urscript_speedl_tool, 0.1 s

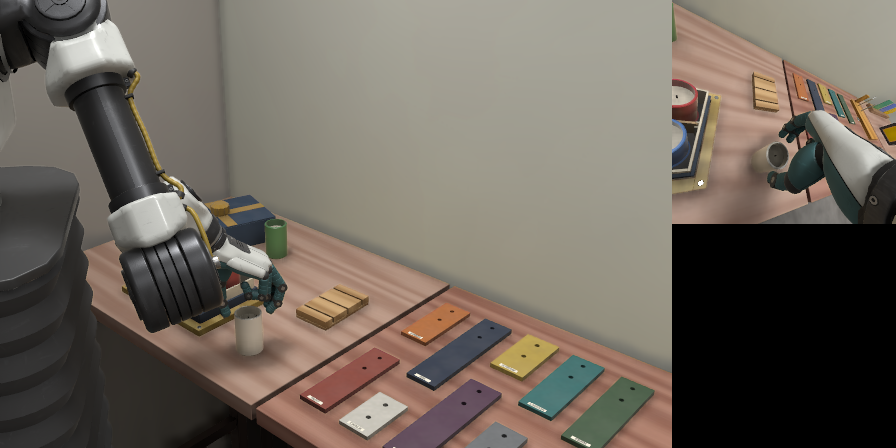R -143 674 1143, 0 100 0, 96 0 30, 55, tips 15 11 124, 24 82 126, 6 82 125, -10 40 66, -21 39 60. Base. Camera 758, 0 42 91, 100 0 0

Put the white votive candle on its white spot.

speedl(in_tool([-0.001, 0.001, 0.065, 0.00, 0.00, 0.00]), a=5)
rq_move(125)
set_thumb([0.000, 0.052, 0.000])
set_index([0.000, -0.052, 0.000])
set_middle([0.000, -0.052, 0.000])
set_ring([0.000, 0.000, 0.000])
set_little([0.000, 0.000, 0.000])
set_base([0.000, 0.000, 0.00])
